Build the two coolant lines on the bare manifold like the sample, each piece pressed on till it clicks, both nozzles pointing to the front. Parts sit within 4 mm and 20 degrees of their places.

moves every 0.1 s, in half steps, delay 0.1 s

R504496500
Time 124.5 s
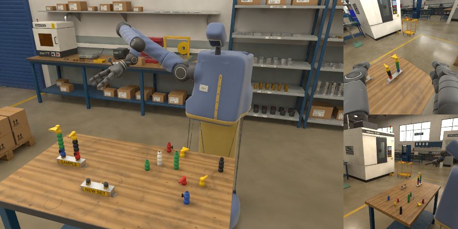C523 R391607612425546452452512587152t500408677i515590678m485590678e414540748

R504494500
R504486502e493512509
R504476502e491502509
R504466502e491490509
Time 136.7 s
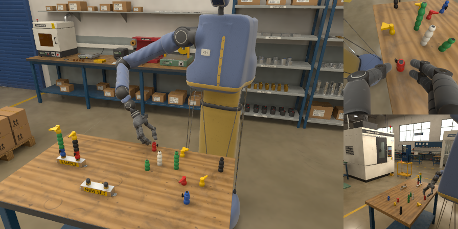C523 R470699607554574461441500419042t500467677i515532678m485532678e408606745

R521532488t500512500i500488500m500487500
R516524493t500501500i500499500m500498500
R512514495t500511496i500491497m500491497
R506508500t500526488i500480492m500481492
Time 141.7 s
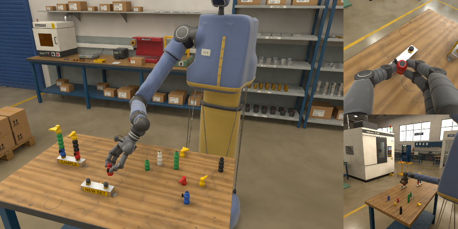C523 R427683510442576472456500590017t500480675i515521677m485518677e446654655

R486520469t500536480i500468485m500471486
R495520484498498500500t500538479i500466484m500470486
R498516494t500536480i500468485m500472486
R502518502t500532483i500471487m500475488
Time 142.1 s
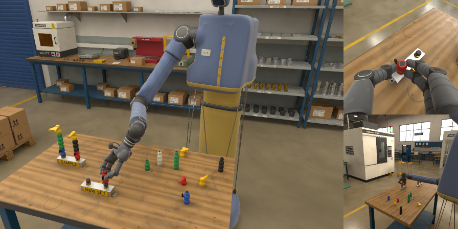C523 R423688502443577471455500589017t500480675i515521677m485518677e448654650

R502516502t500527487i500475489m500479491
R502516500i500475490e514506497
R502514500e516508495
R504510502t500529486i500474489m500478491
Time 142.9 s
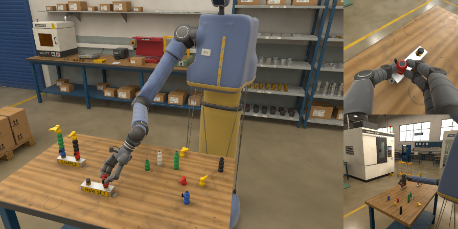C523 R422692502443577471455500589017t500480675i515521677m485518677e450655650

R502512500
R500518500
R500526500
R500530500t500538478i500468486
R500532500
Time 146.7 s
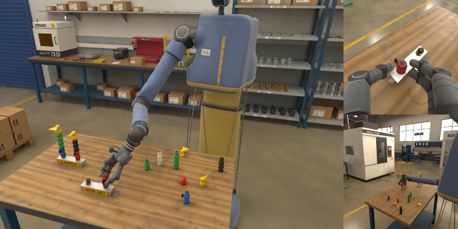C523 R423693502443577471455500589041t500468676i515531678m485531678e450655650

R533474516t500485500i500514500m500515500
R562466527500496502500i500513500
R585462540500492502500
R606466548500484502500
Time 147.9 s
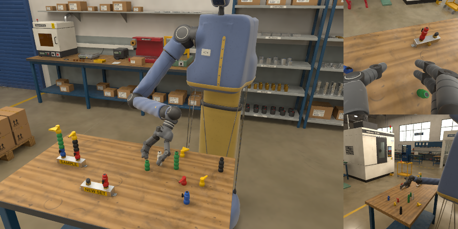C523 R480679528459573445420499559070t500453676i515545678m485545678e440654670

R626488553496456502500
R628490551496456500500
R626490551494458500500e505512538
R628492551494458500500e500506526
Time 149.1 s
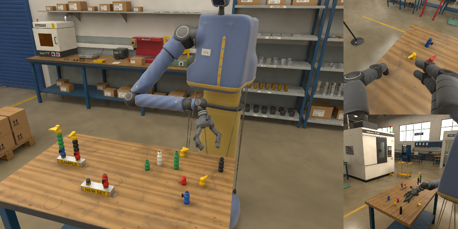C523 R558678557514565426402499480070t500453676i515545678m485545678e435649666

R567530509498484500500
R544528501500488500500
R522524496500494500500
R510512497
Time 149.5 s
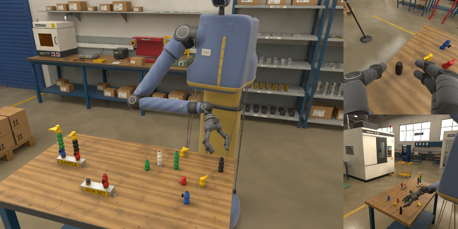C523 R570684558522565427404499471070t500453676i515545678m485545678e441653663

R504502500
hold
hold
R506514496t500504500i500496500m500496500
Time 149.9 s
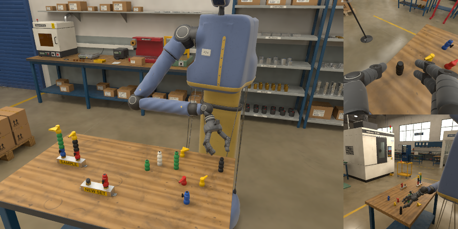C523 R570685557522564427404499470070t500453676i515545678m485545678e442654663

R509532489t500512500i500488500m500488500e502502500
R513542485t500512500i500488500m500488500e506504498
R513544483t500512500i500488500m500488500e508506497
R511542481t500512500i500488500m500488500e510508499
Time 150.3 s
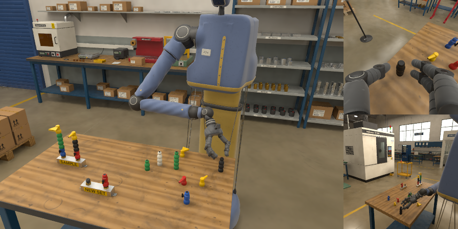C523 R572692555522564427405499470049t500464677i515535678m485535678e443654662

R509536481500500500500t500512500i500488500m500488500e508506499
R507526487t500512500i500487500m500488500e504504500
R506518494t500504499i500496499m500496499
R504508498t500517493i500487495m500486495
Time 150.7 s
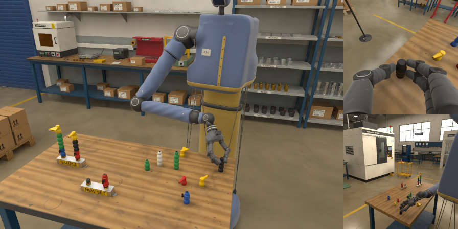C523 R573699551522564427405500470022t500477677i515521678m485522679e446656661

Rt500530485i500477490m500475490
Rt500539478i500469486m500467485
hold
hold
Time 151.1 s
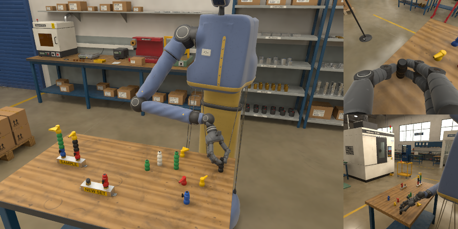C523 R573700551523564427405500470017t500480675i515519677m485521677e446656661

hold
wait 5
R490488497
R473474490
R440460478e449464514
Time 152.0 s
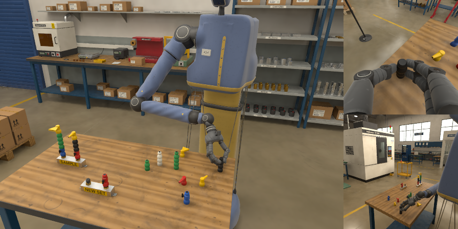C523 R571699550522564427405500470017t500480675i515519677m485521677e445656662

R411454468t500533482i500474488m500471487e429446517
R387450460t500528486i500478491m500475490e417432520
R377456459e417426520
R372458455e419420518
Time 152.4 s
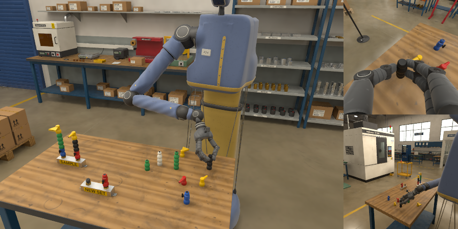C523 R552690544522564427405499470018t500480675i515519677m485521677e433647665

R372460455e425420516
R374462455502500500500e431422517
R370462454e437424519
R372464453t500527488i500480492m500477491e443426518
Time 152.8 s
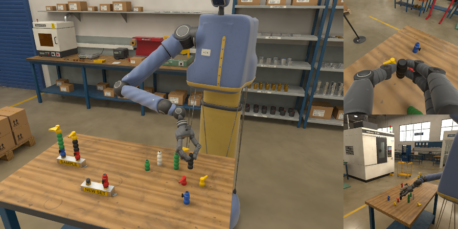C523 R525682534523564427405500470018t500480675i515519677m485521677e418631669

R370464456e449430520
R368466456m500476490e455434521
R368466456e461438519
R370468454502500502500e467444514
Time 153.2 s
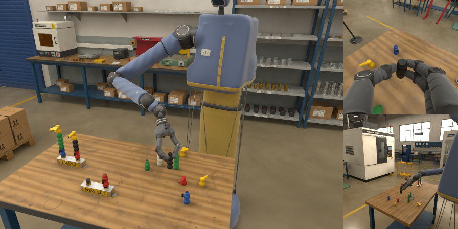C523 R497676525523565427405500470018t500480675i515519677m485521677e407617673

R374468455t500527487e473452512
R372470455e477456510
R374472455e480460505
R372474457e484464501
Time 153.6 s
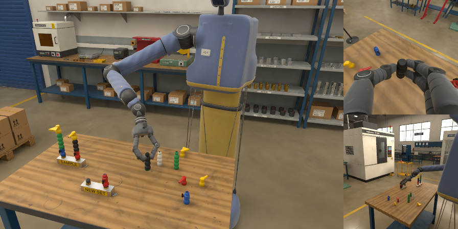C523 R469670515523565428405500470018t500480675i515519677m485521677e401606675

R370472456e486466495
R381476459500502500500e489472491
R391480462e493476486
R409488469t500529486i500478491m500475489
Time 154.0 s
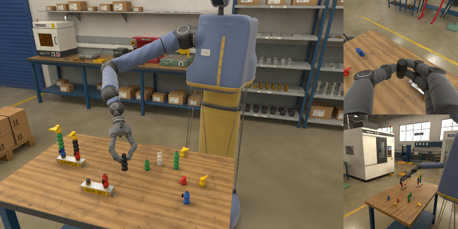C523 R442665506523565428405500470018t500480675i515519677m485521677e398599674

R430494477t500527487i500480492m500476490
R451498484
R469500490
R488500495
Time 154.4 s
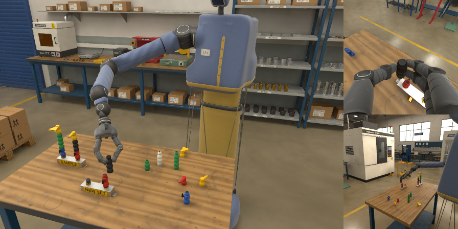C523 R428665501523565428405500470018t500480675i515519677m485521677e398596672

hold
hold
hold
hold
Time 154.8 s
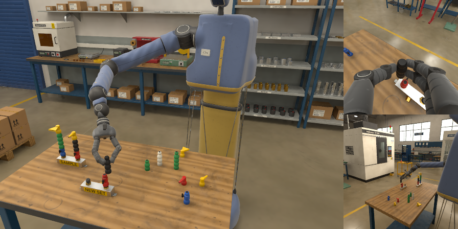C523 R427665501522565428404500470018t500480675i515519677m485521677e398596671

R489500509
R473504518500500498500
R469512520
R479518516
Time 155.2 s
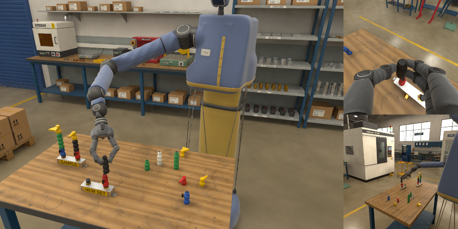C523 R423666503523565428404500470018t500480675i515519677m485521677e397596673

R491520509
R500518502e502502498
R504518500
R502516500500502500500
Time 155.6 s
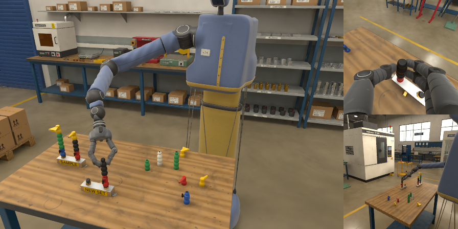C523 R421671504523565428405500470018t500480675i515519677m485521677e398597674

R502518504
R502516504
hold
Rt500529486i500479491m500475489
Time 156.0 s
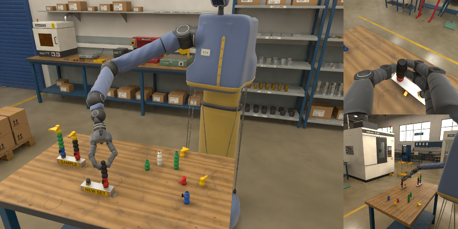C523 R421674504522565427404501471018t500480675i515519677m485521677e398599674

Rt500532483i500476490m500471487
Rt500536480i500472488m500468485
R504504500t500538479i500471487m500467484
R504510500
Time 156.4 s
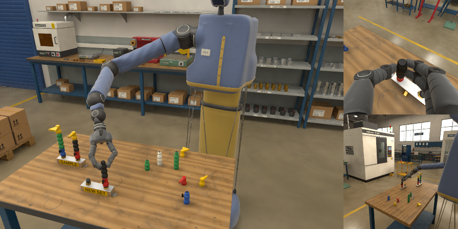C523 R421674504522565427404501471017t500480675i515519677m485521677e398599674

R504516500t500537479
R504522500
R504528498t500538478i500470486m500469485
R504528498
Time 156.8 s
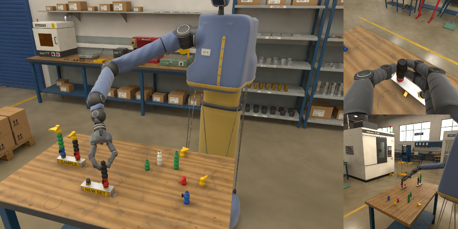C523 R421675504522564427404501471017t500480675i515519677m485521677e399599674

hold
R504518500
R502508502
hold
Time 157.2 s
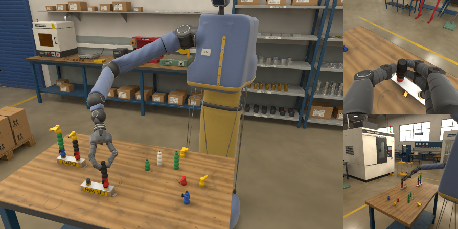C523 R421675504522564427404501471017t500480675i515519677m485521677e399600674

R504506502
hold
hold
R504500502
R504494502
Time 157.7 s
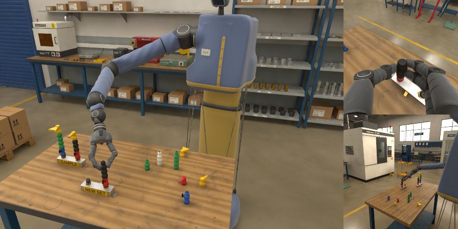C523 R421675504522565427404501471017t500480675i515519677m485521677e399600674

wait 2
R502494502t500534482i500473488m500471488
hold
Rt500529486i500477491m500475490
Rt500530485i500476490m500474489
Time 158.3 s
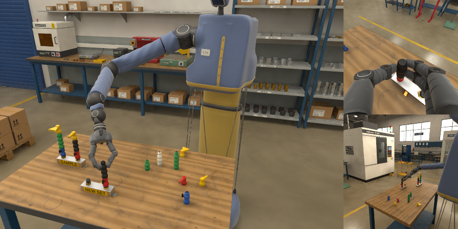C523 R421675504522565427404501471017t500480675i515519677m485521677e398599674

Rt500525488i500480492m500479492
R504496502t500509497i500493498m500492498
R504498502t500499500i500501500m500501500
Rt500498500i500502500m500502500
R504500500t500497500i500503500m500503500
Rt500497500i500504500m500503500
Rt500490500i500510500m500508500
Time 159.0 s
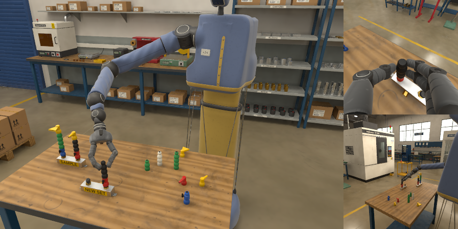C523 R421675504522565427404501471023t500477676i515522678m485524678e398599674

Rt500492501
R502496502t500494501m500505500
hold
hold
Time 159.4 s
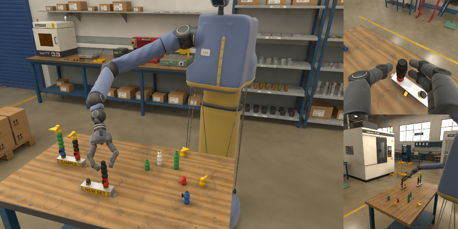C523 R421675504522565427404501471040t500468676i515531678m485531678e399599674

R502476506t500495500i500504500m500504500
R505452510500498500500t500487500i500512500m500513500e489474509
R513418515504492502500t500486500i500513500m500514500
R533398516508486503500m500510500
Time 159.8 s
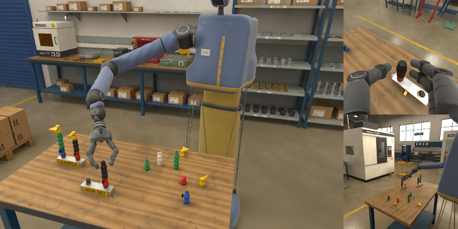C523 R421671505523565427404501471050t500463677i515536678m485536678e397597676

R571404507515474507500
R606432496521462508500e504452413
R631468482525454512500e519456374
R638498474527450518500e535458347
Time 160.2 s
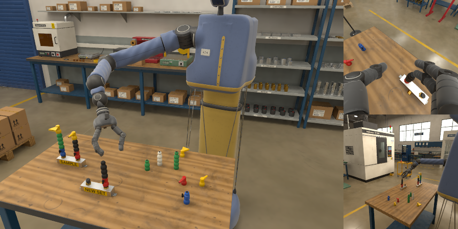C523 R434654507531572438411500455069t500453677i515545678m485545678e395587668

R636522470528446522500e550464338
R628532470526446522500e564466335
R620538473524446524500e576468338
R616540473520448527500e586464341
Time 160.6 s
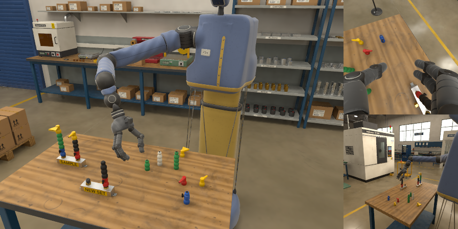C523 R460657502538586465433499426069t500453677i515545678m485545678e404580638

R616544471518448529500e595440345
R612546472514452529500e601420350
R608546472510452529500e610434363
R606550474508454529500e621470377
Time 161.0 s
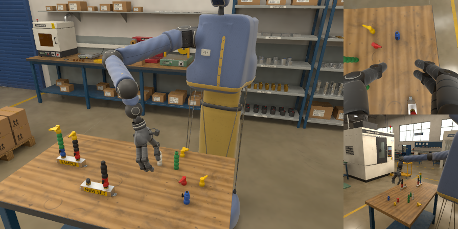C523 R483668496529595489464500407069t500453677i515545678m485545678e422568607

R604556474506456528500e628492388
R606560474502458526500e632482394
R600560474500462524500e630482410
R585554482497468520500e609500434
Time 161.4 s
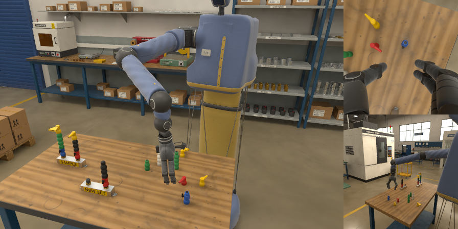C523 R505680490513599500496500400069t500453677i515545678m485545678e447562583

R571548487497476516500
R543538491499486510500
R526528496498490506500
R510516499
